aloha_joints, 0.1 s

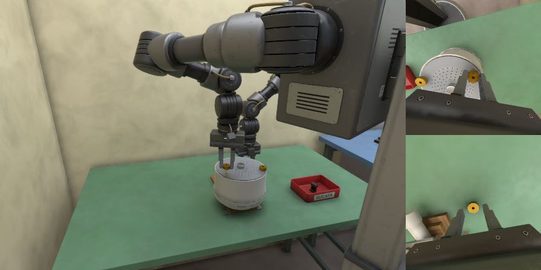R joints 72 13 -122 78 -52 -10 2, 486 -147 37, 0 0 -100, -42 -91 0, 42. L joints 87 15 -117 131 -70 -19 153, 335 138 203, 0 0 -100, 77 64 0, 25. Torso joints 915. Base. Camera -210 676 596, 73 -58 -35, -62 -78 0
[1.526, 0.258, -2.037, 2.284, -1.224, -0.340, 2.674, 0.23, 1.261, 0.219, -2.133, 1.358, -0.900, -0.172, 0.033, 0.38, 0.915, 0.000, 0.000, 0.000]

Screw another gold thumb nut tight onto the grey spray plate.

[1.509, 0.259, -2.043, 2.267, -1.220, -0.354, 2.657, 0.00, 1.247, 0.212, -2.138, 1.334, -0.889, -0.170, 0.021, 0.38, 0.914, 0.000, 0.000, 0.000]
